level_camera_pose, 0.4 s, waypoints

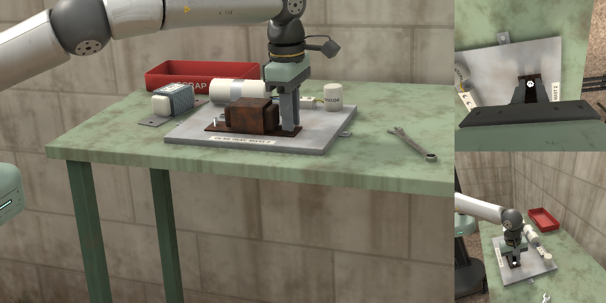R 83 471 1328, 0 100 0, -44 0 -90, 20. Camera 1388, -3 37 93, 100 8 0
R521618582500600500456500410020

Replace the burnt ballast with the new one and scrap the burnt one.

R521618582500600500425500434000
